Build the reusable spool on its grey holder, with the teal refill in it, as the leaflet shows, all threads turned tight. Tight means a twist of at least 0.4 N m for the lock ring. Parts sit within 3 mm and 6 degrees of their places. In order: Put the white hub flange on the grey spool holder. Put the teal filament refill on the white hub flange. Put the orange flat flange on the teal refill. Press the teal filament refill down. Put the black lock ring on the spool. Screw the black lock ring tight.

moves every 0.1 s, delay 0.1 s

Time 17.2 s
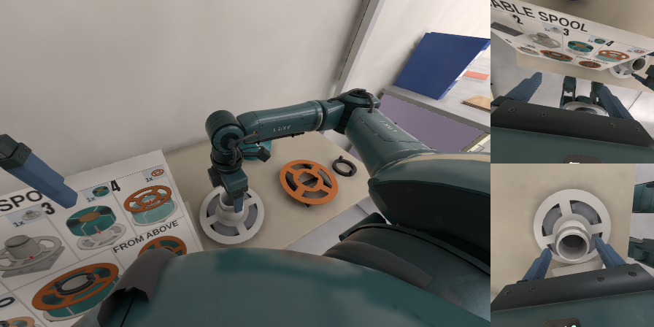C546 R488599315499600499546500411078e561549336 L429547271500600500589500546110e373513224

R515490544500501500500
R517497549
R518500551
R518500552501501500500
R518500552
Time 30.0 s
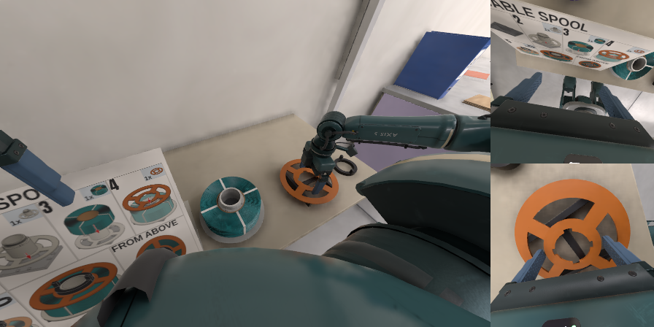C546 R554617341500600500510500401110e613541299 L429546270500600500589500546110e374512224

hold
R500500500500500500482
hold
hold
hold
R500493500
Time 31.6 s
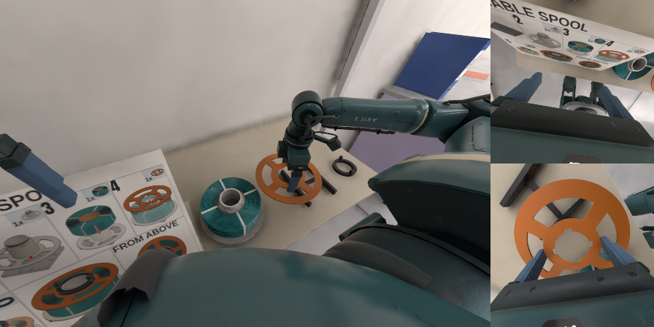C546 R525600329500600500493500400103e599544317 L429547270500600500589500546110e373513224

R448500477500509501500e452506536
R448500478500510500500e448506534
R449500478499510500500e445507529
R450499479499509501500
R455500481500508500500
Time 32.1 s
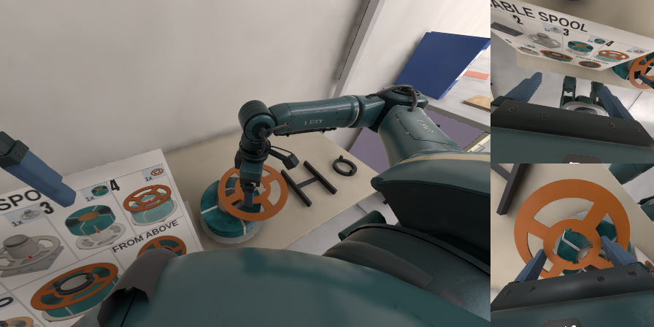C546 R495600316500600500475499403103e571547333 L429547270500600500589500546110e373513224

R464500485500506500500
R478500490500504501500
R490500496
R497500499
R499499500500500500500
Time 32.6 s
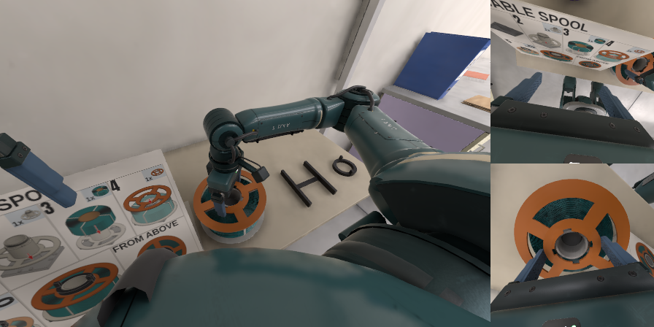C546 R487600312499600500470499405103e559549336 L429547270500600500589500546110e373513224

R500499500
hold
R501501500
R501501500500499500500
R501502500
R501503500
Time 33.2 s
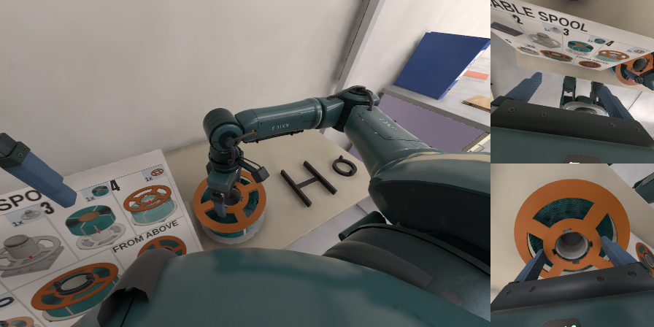C546 R487600313499600500471500404103e559549336 L429547270500600500589500546110e373513224

R500504500
R500505500
R500504500
hold
hold
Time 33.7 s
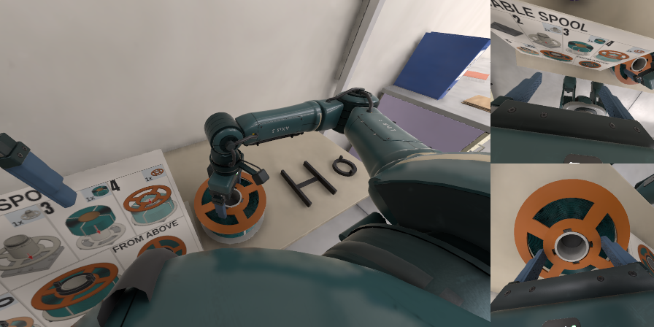C546 R487602313499600500471500404103e559550336 L429547270500600500589500546110e373513224

R500500500
hold
R500502500
R500505500
R500508500
R500508500
R500506500
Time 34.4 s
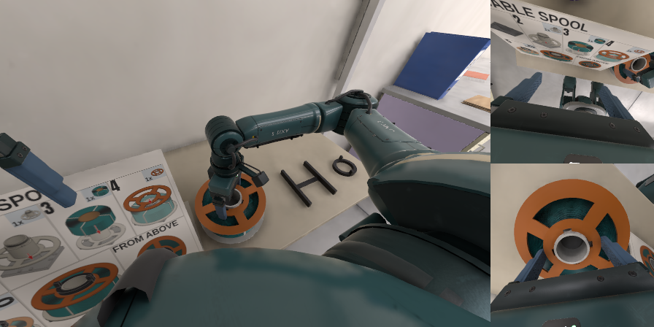C546 R487605313499600500471500404103e559551336 L429547270500600500589500546110e373513224

hold
R500502499500500500510
hold
hold
hold
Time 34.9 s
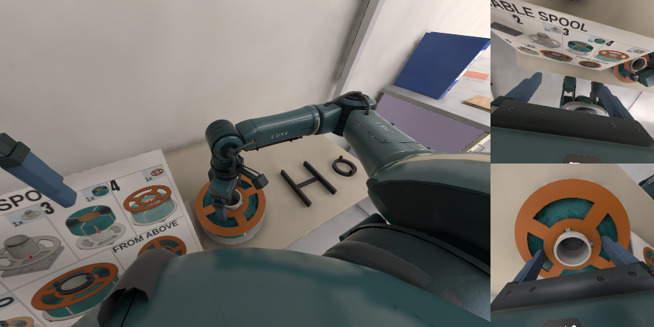C546 R487606313499600501471500404110e559551336 L429547270500600500589500546110e373513224

hold
hold
R500489500
R503477501
R517475508
R533481515500501500500
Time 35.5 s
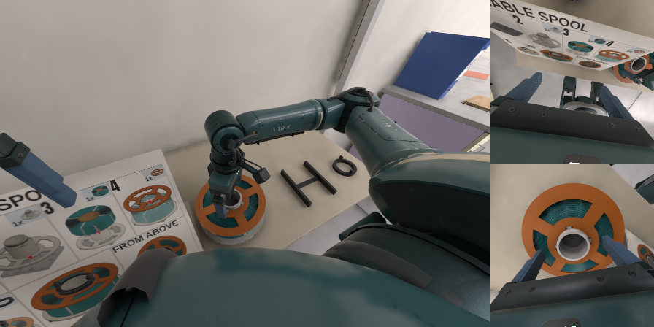C546 R490599314499600500471500404110e562548336 L429547270500600500589500546110e374513224

R545490520500502500500
R549496521500503500500
R551500522500503500500
R552500523500503500500
R552500523
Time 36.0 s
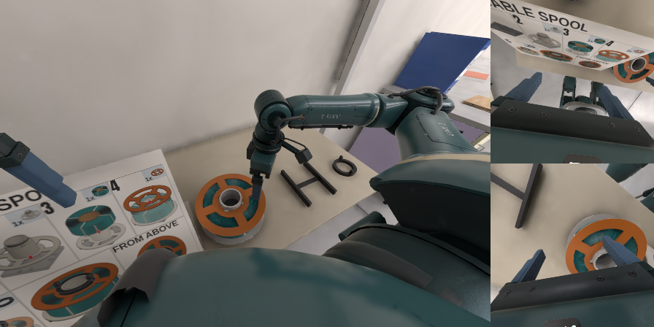C546 R516596325499600500466500406110e591545323 L429547270500600500589500546110e373513224

R551500523500502499500
R551500523500503499500
R551500523500503499500
R551500523500503500500
R551500523500502500500
